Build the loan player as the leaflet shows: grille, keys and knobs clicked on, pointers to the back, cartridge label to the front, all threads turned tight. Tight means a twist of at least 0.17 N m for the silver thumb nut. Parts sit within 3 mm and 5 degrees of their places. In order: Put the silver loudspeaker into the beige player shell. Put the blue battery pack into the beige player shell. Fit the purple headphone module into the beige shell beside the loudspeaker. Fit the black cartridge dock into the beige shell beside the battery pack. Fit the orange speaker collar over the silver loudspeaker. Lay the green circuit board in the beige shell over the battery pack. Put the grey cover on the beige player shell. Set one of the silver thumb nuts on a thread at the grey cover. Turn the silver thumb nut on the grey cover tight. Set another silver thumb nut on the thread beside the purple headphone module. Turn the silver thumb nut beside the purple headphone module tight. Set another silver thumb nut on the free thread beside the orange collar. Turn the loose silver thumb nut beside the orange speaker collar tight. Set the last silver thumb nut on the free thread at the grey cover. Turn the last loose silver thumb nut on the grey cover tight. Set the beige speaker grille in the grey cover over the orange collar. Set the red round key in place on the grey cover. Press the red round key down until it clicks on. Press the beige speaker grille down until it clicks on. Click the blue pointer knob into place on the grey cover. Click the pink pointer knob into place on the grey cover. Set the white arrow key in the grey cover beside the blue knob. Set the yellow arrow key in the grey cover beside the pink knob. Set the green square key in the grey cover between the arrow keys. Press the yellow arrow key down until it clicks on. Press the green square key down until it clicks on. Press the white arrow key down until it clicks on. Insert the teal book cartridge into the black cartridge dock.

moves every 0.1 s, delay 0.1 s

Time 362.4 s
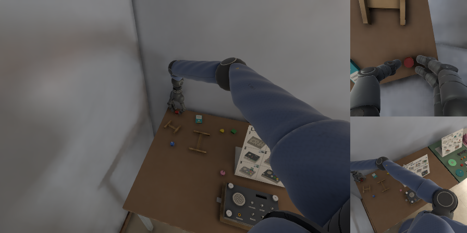C548 R501724467499600500421499562036t500470676i515529678m485528678e552589380

R500502498
hold
hold
R499500498m500501500
hold
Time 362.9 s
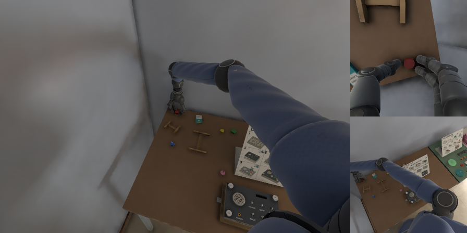C548 R501725467499600501421499562036t500470676i515529678m485528678e551591380

hold
R500500497t500503500i500496500m500496500
Rt500504500i500495500
Rt500504500m500495500
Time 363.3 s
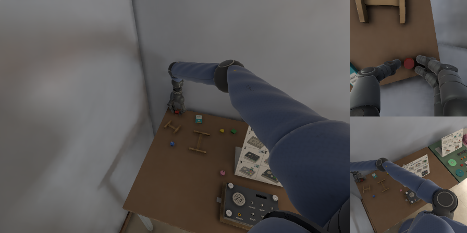C548 R501726467499600501421499562036t500470676i515528678m485528678e551591380

Rt500504500i500495500m500495500
Rt500504500i500495500m500495500
Rt500504500i500495500m500495500
Rt500504500i500495500m500495500
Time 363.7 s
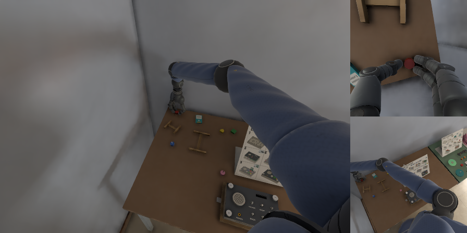C548 R501726467500600501421499562025t500474676i515522678m485522678e551591380

Rt500505500i500495500m500495500
Rt500500501i500495500m500495500
Rt500503499i500498499m500498499
Rt500508497i500495498m500495498
